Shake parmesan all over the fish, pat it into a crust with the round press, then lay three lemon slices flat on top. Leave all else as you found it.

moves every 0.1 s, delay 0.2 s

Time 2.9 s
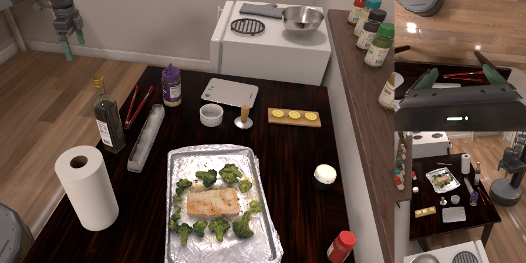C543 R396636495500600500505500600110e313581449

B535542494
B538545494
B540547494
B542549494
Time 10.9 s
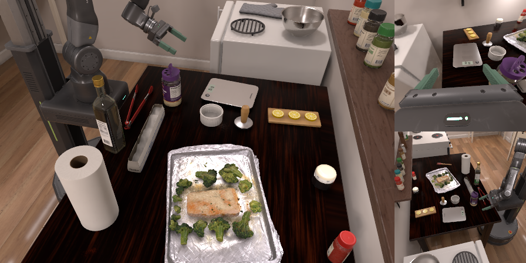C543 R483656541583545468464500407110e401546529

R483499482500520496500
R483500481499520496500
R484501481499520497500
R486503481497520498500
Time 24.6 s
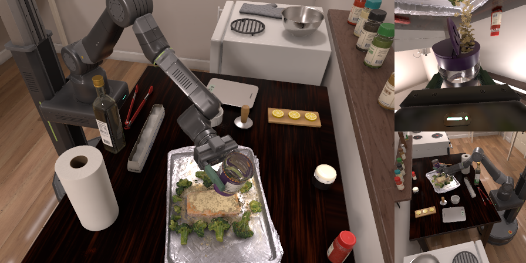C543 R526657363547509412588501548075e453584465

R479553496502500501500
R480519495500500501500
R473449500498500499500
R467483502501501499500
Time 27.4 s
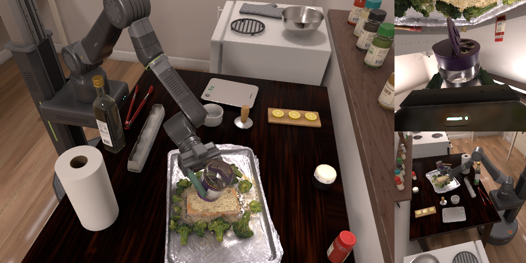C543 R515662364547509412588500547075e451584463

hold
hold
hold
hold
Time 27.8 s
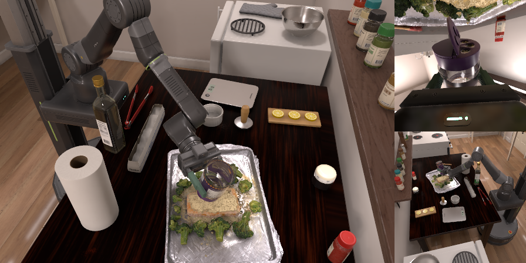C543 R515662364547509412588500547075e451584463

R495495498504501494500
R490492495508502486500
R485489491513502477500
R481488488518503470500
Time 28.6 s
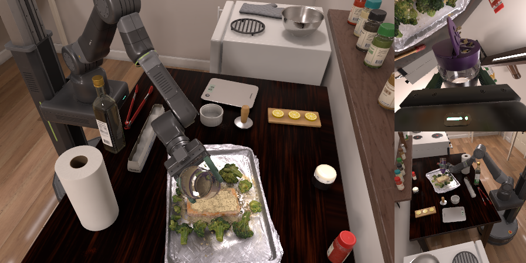C543 R506657358547511413575443533075e445580461

R492510498519504466500
R494514500520505465500
R497516505520505466500
R500515510520505466500
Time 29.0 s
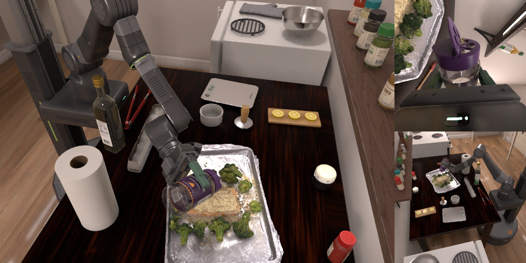C543 R501660355547512413536407506075e444580459

R501512514518505468500
R502508517516505471500
R505498526511503481500
R507488535506502490500
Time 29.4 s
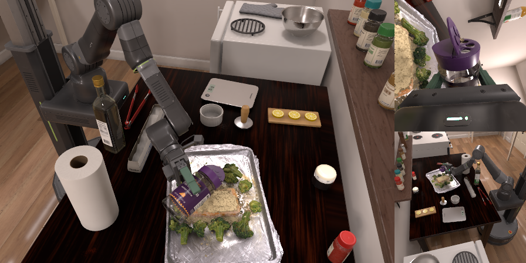C543 R501667360547514413486403478075e446583458

R507483544504502493500
R508482549505502493500
R507482552506503492500
R505483552506504491500
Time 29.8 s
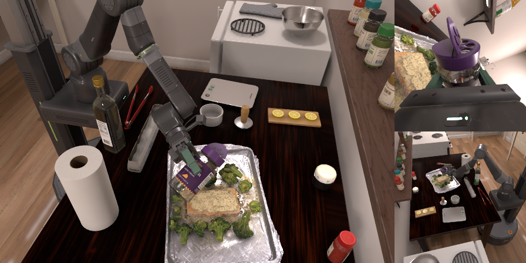C543 R505662376546514412469410469075e447577467

R503485553506505491500
R502486553506505490500
R501486553506506489500
R499487553507506489500
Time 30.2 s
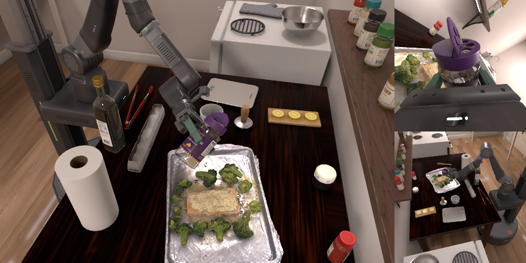C543 R507655399542516411455419463075e445567483

R497489554507506488500
R496490554507507487500
R495492554507507488500
R493493553506506488500
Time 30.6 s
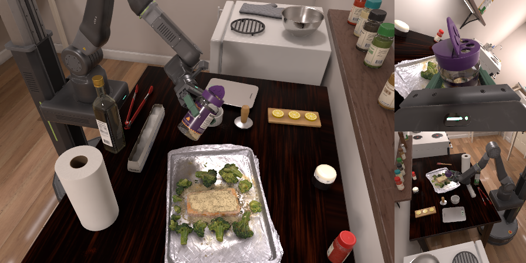C543 R507651422537518409437432461075e440560497

R491493553506506487500
R490494554506506487500
R489496554506506487500
R488498553506505487500
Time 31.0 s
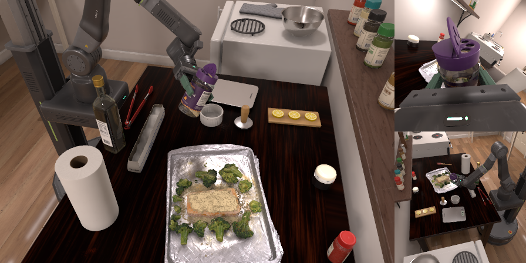C543 R504648446532521408422450462075e436556509

R487500552506504487500
R485503552505504488500
R483507551505504489500
R480511549505503489500
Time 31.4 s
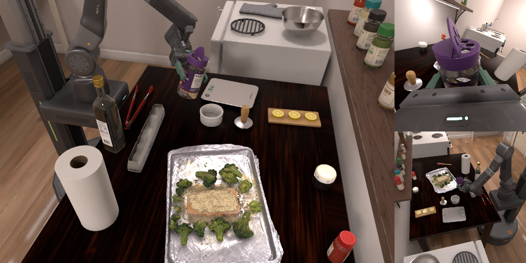C543 R498647470530523407412470464075e431554519

R476517545505503489500
R473523539504504490500
R470531529504505491500
R469538519504506492500
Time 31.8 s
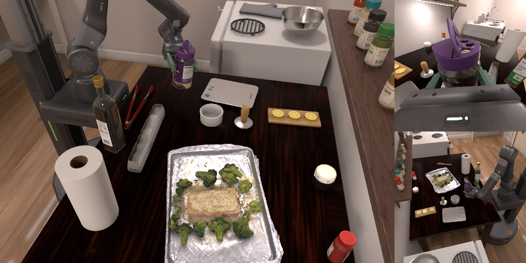C543 R489654491529524408406487467075e431554529

R476542509503505494500
R485543503502503497500
R492535500501502499500
R497524499
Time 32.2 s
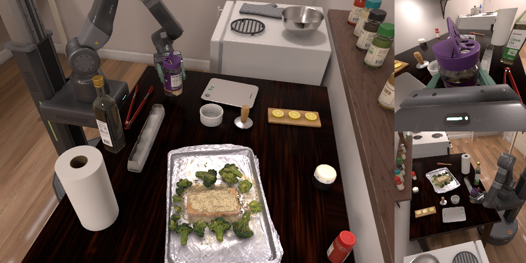C543 R478670498525525407404499474075e442562539

R499514499
R499508499
R499504500
R499501500
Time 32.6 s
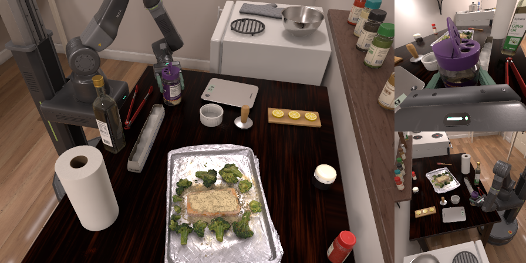C543 R477680498524526406403499475075e453571545

hold
hold
hold
hold
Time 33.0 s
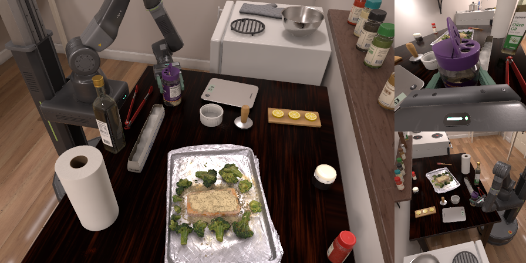C543 R476681498524526406403499475075e454572545

R499500498
hold
R499499498
hold
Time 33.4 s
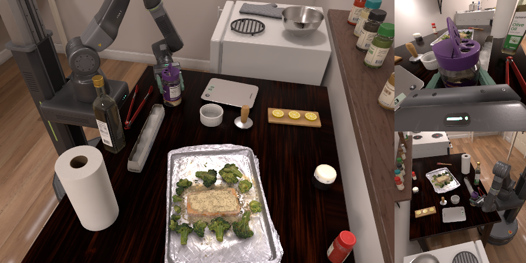C543 R476681498524526406403499475075e454572545

hold
R499500500500500499530
hold
hold
hold
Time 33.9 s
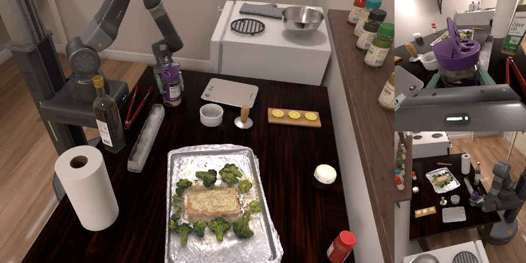C543 R476681498524526406403500475075e454572545

hold
hold
hold
hold
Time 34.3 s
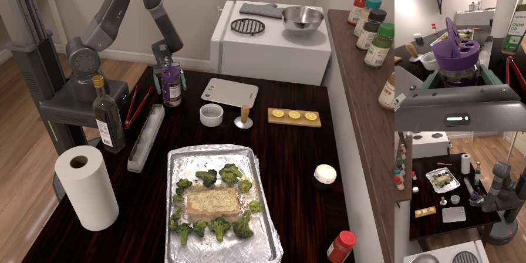C543 R476681498524526406403500475104e454572545

R499499500
R498498504
R496496509
R494492518
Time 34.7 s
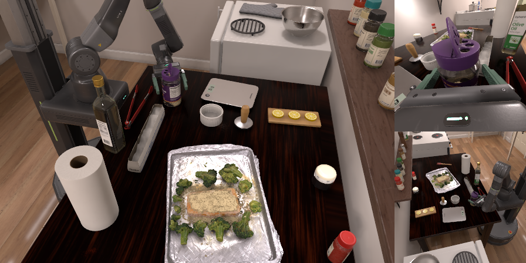C543 R476681498524526406403500475105e454572545

R492489526
R491487531501498500500
R490485531501496500500
R491481523503491499500
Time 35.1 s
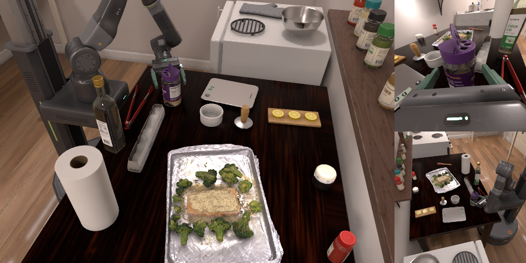C543 R474678506524526407403500475105e449569549

R492477513506486498500
R492473502508484496500
R492471495509485494500
R493471491510486493500
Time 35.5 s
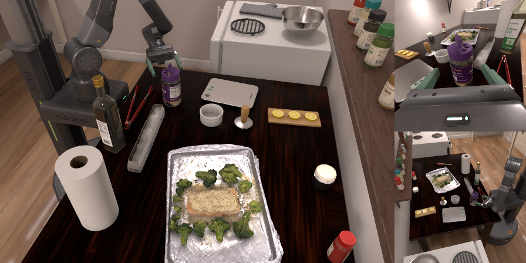C543 R471670516537530412408503462105e434560550

R495471490510487492500
R497472490510488490500
R498472489510489490497
R499471487510489489500
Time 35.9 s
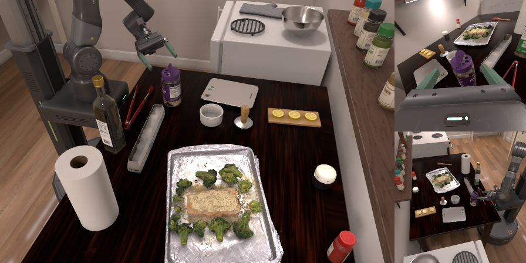C543 R468657513558537428419519444105e408548532

R501469484509490488491
R508466479507491487500
R515465474504493488487
R521472471500495493500
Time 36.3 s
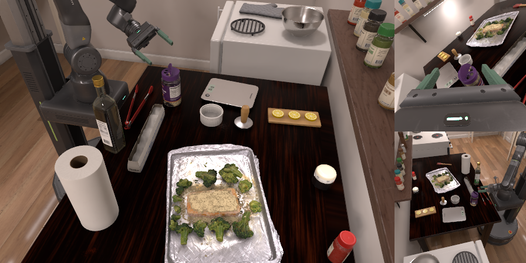C543 R468644508575535444434541436101e379545511

R528481471496495498493
R537491471493494503500
R543500472492492507493
R545507474492490510500
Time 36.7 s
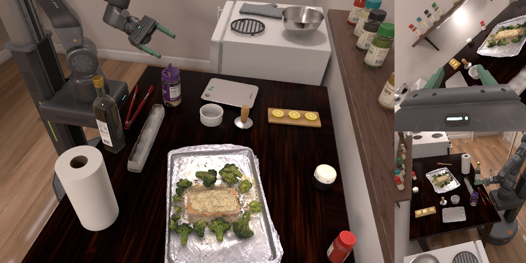C543 R476632495584526453446548431081e363548511

R543512477493489512493
R540515479494488513500
R539516481495487513500
R538516482495487512500
